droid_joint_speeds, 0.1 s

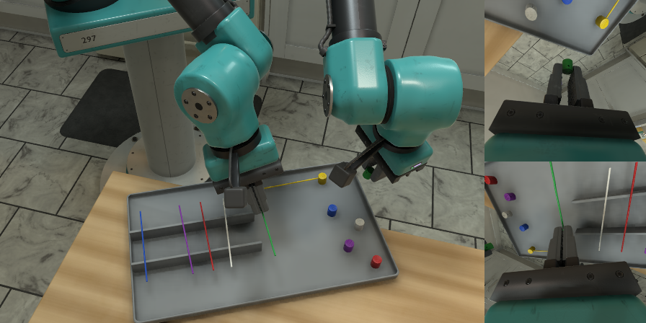R joints -20 57 85 -29 28 51, 759 8 77, 30 20 -93, -12 -96 -25, 1. L joints -8 63 58 -23 77 116, 768 202 84, -22 8 -97, -97 -13 21, 13. Camera 1149 -158 659, -61 22 -76, 34 94 0

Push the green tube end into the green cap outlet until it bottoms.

[0.03, -0.01, -0.11, 0.68, -0.24, -0.58, 1.00, 0.03, 0.16, -0.45, 0.53, 0.53, 0.25, 1.00]
